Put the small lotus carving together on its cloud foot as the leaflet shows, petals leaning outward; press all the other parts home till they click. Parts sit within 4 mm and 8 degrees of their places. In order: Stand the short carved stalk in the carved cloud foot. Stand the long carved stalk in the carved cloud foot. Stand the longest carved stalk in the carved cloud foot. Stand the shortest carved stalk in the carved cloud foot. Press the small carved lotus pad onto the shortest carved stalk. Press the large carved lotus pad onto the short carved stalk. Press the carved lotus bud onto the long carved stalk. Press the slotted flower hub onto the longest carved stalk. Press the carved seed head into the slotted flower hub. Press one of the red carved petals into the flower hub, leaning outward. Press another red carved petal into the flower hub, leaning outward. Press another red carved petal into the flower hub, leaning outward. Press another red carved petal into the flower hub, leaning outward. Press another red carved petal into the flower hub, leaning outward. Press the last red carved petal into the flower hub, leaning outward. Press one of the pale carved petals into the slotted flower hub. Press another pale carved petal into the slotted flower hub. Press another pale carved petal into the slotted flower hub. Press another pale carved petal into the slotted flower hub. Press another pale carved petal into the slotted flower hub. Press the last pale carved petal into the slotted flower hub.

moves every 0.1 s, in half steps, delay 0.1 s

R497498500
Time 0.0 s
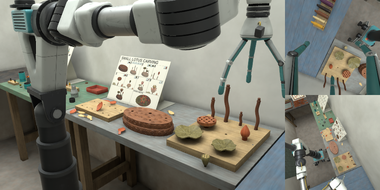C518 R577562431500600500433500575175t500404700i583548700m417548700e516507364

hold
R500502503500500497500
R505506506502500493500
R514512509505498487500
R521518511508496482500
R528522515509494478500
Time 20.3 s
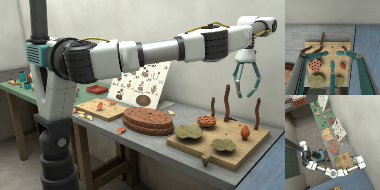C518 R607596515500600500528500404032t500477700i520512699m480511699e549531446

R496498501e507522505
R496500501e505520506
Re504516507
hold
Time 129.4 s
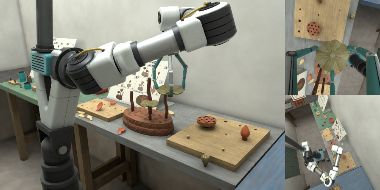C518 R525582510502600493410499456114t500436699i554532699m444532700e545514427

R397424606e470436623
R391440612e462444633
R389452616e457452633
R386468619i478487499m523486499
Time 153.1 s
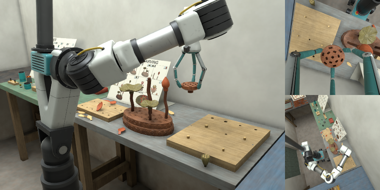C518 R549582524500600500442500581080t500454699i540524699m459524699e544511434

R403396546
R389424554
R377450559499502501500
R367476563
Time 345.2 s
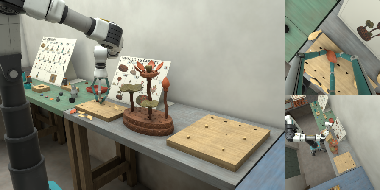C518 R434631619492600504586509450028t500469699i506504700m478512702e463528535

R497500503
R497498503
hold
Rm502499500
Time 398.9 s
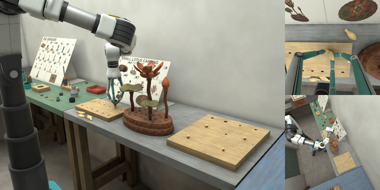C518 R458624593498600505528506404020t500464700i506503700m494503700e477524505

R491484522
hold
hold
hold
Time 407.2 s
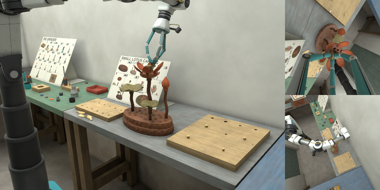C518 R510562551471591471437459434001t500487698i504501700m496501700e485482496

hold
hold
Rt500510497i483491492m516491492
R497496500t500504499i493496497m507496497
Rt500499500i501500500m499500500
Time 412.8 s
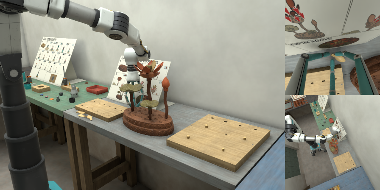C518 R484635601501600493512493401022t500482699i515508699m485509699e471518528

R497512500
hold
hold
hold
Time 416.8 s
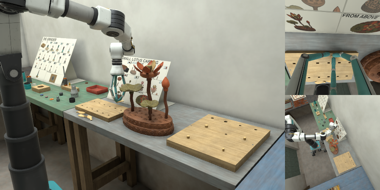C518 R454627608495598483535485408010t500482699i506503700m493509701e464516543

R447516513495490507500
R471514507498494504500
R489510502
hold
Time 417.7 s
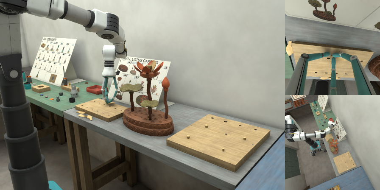C518 R446630611492598479542484411010t500482699i506503700m493509701e460519546

Rt500499500i501501500m499501500
Rt500498500i502501500m498501499
Rt500497500i503502499m497501499
R497496500t500491500i512507499m489504499
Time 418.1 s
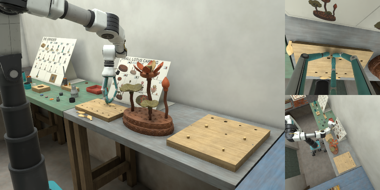C518 R445630611492598479542484411012t500481699i506504700m492509701e460519546

R497494500t500487500i517509499m485505499
R497488500t500483500i518511500m483507499
R497480500t500485500i515509500m486506499
R497474500t500492500m491504500
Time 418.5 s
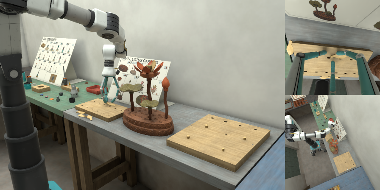C518 R445629611492598479542484411044t500467699i523513699m477515700e460518546

R499472499t500499500
R500474494504496499500t500503500
R508476482513490499500t500504500
R516478467523480498500
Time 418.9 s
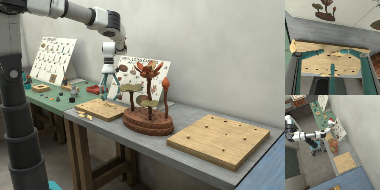C518 R445625611492598480542485411062t500460699i532518699m469518700e462516545

R522484453533474497500
R523492449537470496500
R517502457533474497500
R511504471523482498500
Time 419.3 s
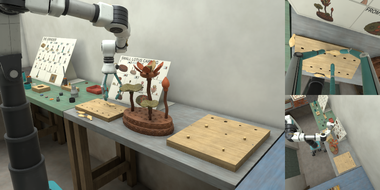C518 R449623605496600495553498415060t500463699i532518699m469518700e472511531

R503504486
hold
R496500498500498500500
R496500498500498500500
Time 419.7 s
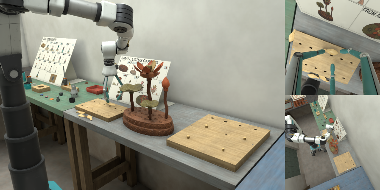C518 R451624602497600504560505420060t500463699i532518699m469518700e476510523

hold
hold
R499498501500494500500
R498498504500490500500
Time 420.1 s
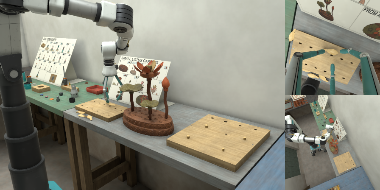C518 R451624602497600504560506420060t500463699i532518699m469518700e476510523

R498498504500484500500
R497500506500482500500
R497508506500476500500
R497516506500472500500
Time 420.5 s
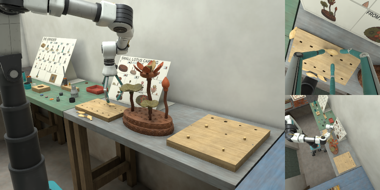C518 R451624603496600504566506425060t500463699i532518699m469518700e476511524

R497524506500472500500
R497526506500476500500
R497526503
R499522501
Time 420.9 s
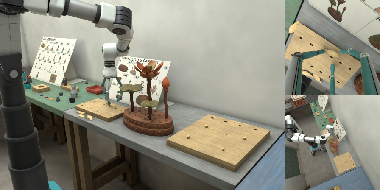C518 R451627604495600503576506436060t500463699i532518699m469518700e475513525

R497518500
R497512500
hold
R497502500
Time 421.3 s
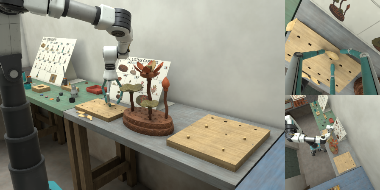C518 R451631604495600503578506438060t500463699i532518699m469518700e474515526

hold
hold
Ri494497500m506496500
Ri497498502m503498502
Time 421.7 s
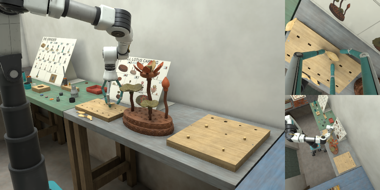C518 R451631604495600504578506438060t500463699i532518699m469518700e474515526

Ri497498501m503498501
Ri497498501m503498501
Ri496497501m505497501
Ri496497501
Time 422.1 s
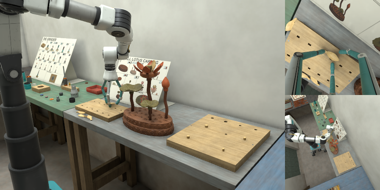C518 R451631604495600504578506438054t500463699i527516701m473516701e474515526

Ri495497500m505497500
Ri494497500m506497500
Ri494497500m506496500
Ri494497500m506497500
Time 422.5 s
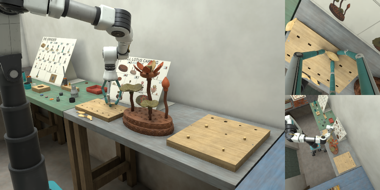C518 R451631604495600503578506438044t500463699i521512701m479512702e474515526

Ri494496499m507496499
Ri494496499m506497499
Ri494496499
Ri494497499
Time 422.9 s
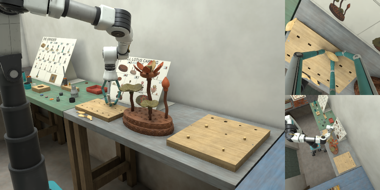C518 R451631604495600503578506438032t500463699i514508701m487508701e474515526

Ri494497499
hold
hold
R497496500
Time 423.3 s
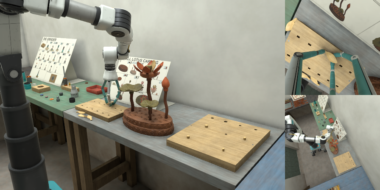C518 R451631604495600504578506438026t500463699i507504700m488507701e474515526

R496494501
R494488503
R493482504
R490474507
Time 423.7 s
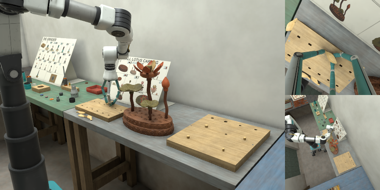C518 R451630604495600504578506438026t500463699i506504700m488507701e474515526

R487470509
R482466513
R475466517
R472470520
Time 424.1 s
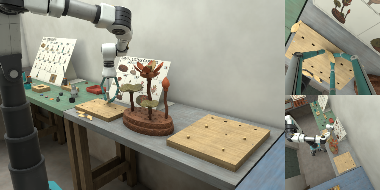C518 R449626605495600504578506438026t500463699i506504700m488507701e474512527

R472476520
R480484513
hold
R494496503
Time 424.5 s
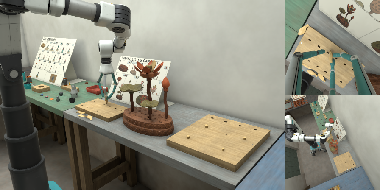C518 R445622608495600504578506438026t500463699i506504700m488507701e473511529

hold
hold
hold
hold
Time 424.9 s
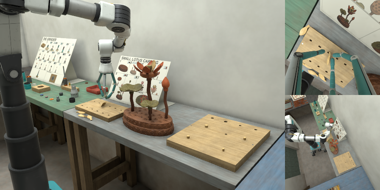C518 R445622609495600503578506438026t500463699i506504700m488507701e473511530

hold
hold
hold
R497492500t500510500i517510500m488507499
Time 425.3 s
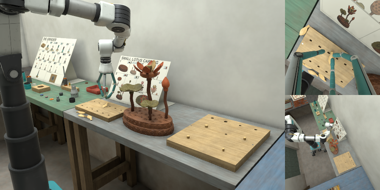C518 R445622609495600503578506438026t500463699i506504700m488507701e473511530

R496486498499506499500t500504500i522513500m483509499
R496482496499520499500t500498500i522513500m482510499
R493482490499536499500e507484496
R492490486499556499500
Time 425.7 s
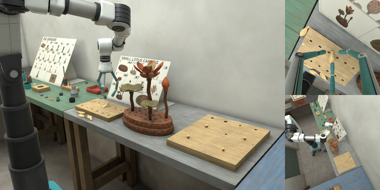C518 R445620608496600503575505434055t500465699i529517700m471517700e474510530

R491498481499574499500
R491504478497584500500
R492508477497590500500
R490510477499592499500
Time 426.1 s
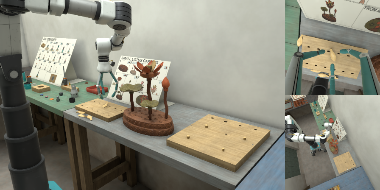C518 R444619605498600503542504410060t500464699i531518700m468518700e475508528

R490510477499592499500
R488512478500584500500
R491514481500574500500
R493516487500554500500
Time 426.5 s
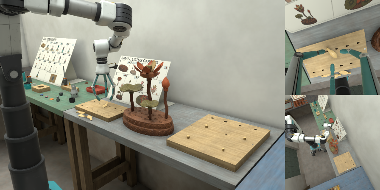C518 R443621601500600504494504400060t500464699i531518700m468518700e475510526

R495514491500536497500
hold
R496504498500508500500
hold
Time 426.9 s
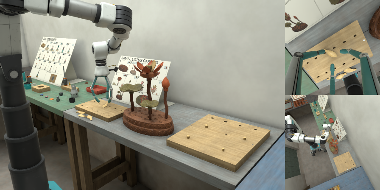C518 R442624600501600504474504404060t500464699i531518700m468518700e475512525

R497500500500502500500
hold
hold
hold
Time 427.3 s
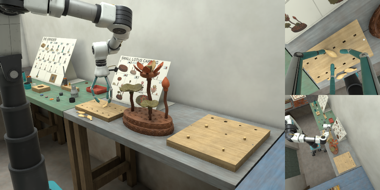C518 R442624600501600504473504404060t500464699i531518700m468518700e475512525

R496506501500498500500
R493516504500494500500
R491524505
R491526505500494500500
R494524503
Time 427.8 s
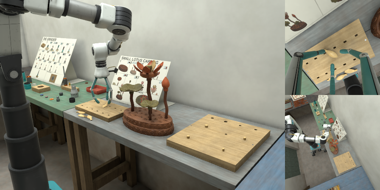C518 R442626600501600503475504403060t500464699i531518700m468518700e474513526

R496522501
R497518500
R497512500
hold
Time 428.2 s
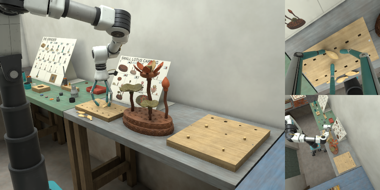C518 R441630601501600503476503403060t500464699i531518700m468518700e473516527

hold
hold
hold
Ri496498501m504498501
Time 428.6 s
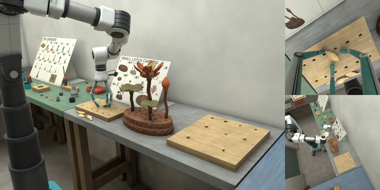C518 R441631601501600504476504403060t500464699i531518700m468518700e473516527

Ri497498501
Ri497498501m503498501
Ri496498501m504498501
Ri496497501m504498501
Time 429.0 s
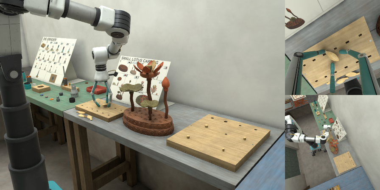C518 R441631601501600504476504403054t500464699i528516701m472516701e473516527

Ri495497501m504497501
Ri495497500m505497500
Ri494497500m506497500
Ri494496499m506497499
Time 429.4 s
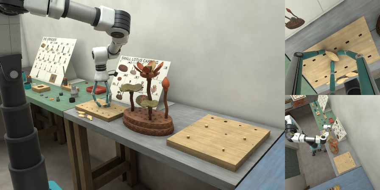C518 R441631601501600504476504403044t500464699i521512702m479512702e473516527

Ri494496499m506497499
Ri494496499m506496499
Ri494497500m505497500
Ri494497500m505497500
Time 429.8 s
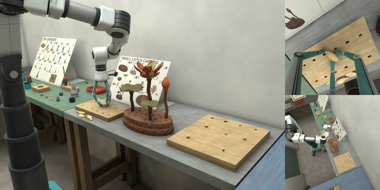C518 R441631601501600504476504403034t500464699i514508701m485509701e473516527

Ri494497499m506497499
Ri494496498m506496499
R497498500m506497499
R496496501
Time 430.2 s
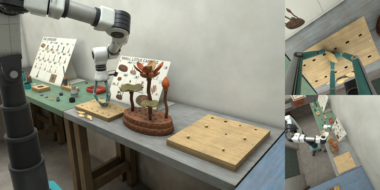C518 R441631601501600504476504403023t500464699i507504699m492505700e473516527

Ri499500500
R499496501
hold
hold
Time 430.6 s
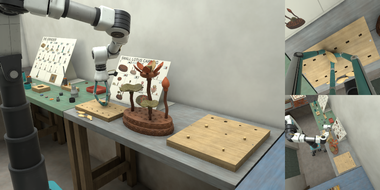C518 R441630601501600504476504403020t500464699i506503699m494504700e473516527

R497498500
hold
R496496501
R497490503
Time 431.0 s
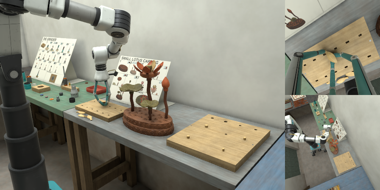C518 R441630601501600504476504403020t500464699i506503699m494504700e473516527

R498482507e501486507
R501474510
R501470516
R503468521
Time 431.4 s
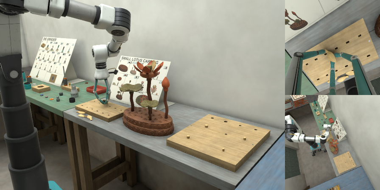C518 R441627602501600504476504403020t500464699i506503699m494504700e473514527

R504468528
R504472531
R504478528
R501486518
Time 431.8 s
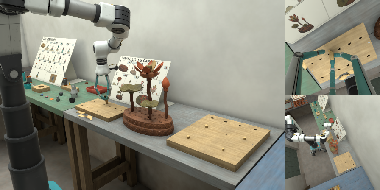C518 R443623607501600504476504403020t500464699i506503699m494504700e473512530

hold
hold
R499498501
hold
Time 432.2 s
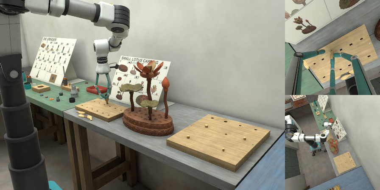C518 R443622608501600504476504403020t500464699i506503699m494504700e473511531

Rt500501500m502499500
Rt500504500i496498500m504498500
hold
Rt500504500
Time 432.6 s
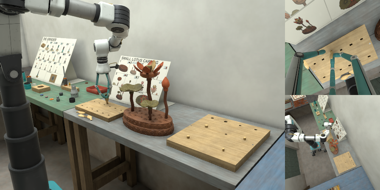C518 R443621608501600504476504403017t500466699i506503700m495503700e473511531

Rt500504500
Rt500504500m503499499
Rt500504500
Rt500504500
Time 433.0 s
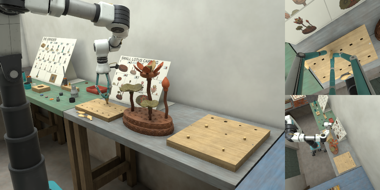C518 R443622608501600504476504403014t500471699i505502700m495502701e473511531

Rt500504500
Rt500504500
Rt500504500
Rt500504500
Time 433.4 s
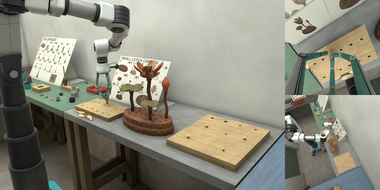C518 R443622608501600504476504403010t500476699i505502700m495502701e473511531

Rt500504500
Rt500504500
Rt500504500
Rt500504500
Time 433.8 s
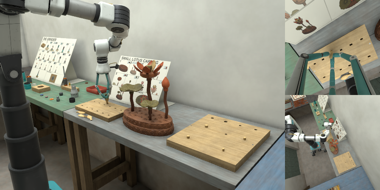C518 R443622608501600504476504403006t500482699i505502700m495502701e473511531

Rt500504500
Rt500504500
Rt500501500i496498499m505498498
Rt500506498i489495495m511494495
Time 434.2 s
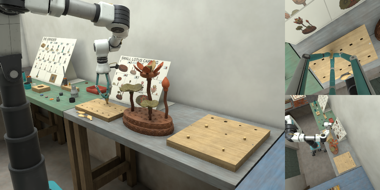C518 R443622608501600504476504403004t500485700i505502700m495502701e473511531

Rt500511496i483491492m518490492
Rt500513495i481490490m520489490
Ri481490491
hold
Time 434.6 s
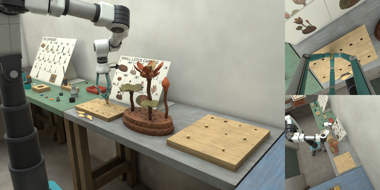C518 R443622608501600504476504403001t500487698i504501699m496501700e473511531

hold
R497492500
R497482500
R497472500
R497468500
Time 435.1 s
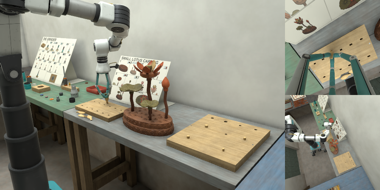C518 R443621608501600504476504403001t500487698i504501699m496501700e473510531

R497466500
R496468501
R496476501
hold
